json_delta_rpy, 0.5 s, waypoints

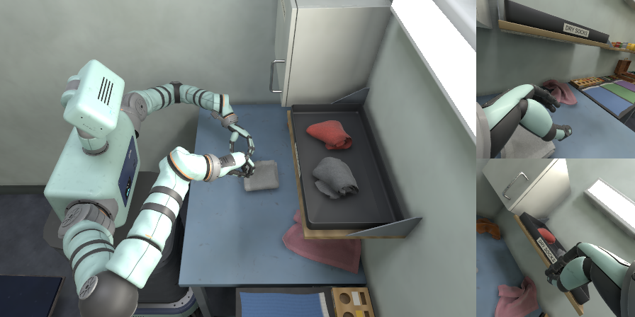R 465 -87 400, 38 16 -91, 84 35 41, 0, tips 11 35 102, 19 40 105, 3 41 105. L 447 145 198, -13 -78 -61, -99 17 0, 37, tips 13 -14 104, 18 -64 105, 3 -64 105. Base. Camera 464 -589 1072, -2 63 -77, 100 0 -2

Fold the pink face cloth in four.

{"right": {"position": {"x": -3.5, "y": 0.0, "z": 40.5}, "rotation": {"roll": -0.1, "pitch": -0.1, "yaw": 1.3}, "thumb": {"thumb_x": 0.0, "thumb_y": 0.5, "thumb_z": -0.3}, "index": {"index_x": -0.4, "index_y": 1.3, "index_z": 0.3}, "middle": {"middle_x": 0.3, "middle_y": -0.7, "middle_z": 0.4}}, "left": {"position": {"x": -2.9, "y": 0.5, "z": 3.3}, "rotation": {"roll": -2.0, "pitch": 0.4, "yaw": 1.6}, "grip": 0.47, "thumb": {"thumb_x": 0.1, "thumb_y": 0.3, "thumb_z": 0.0}, "index": {"index_x": 0.5, "index_y": -0.3, "index_z": 0.0}, "middle": {"middle_x": 0.0, "middle_y": 0.5, "middle_z": -0.2}}, "base": {"forward": -0.1, "left": 0.0, "turn_left": 0.0}}
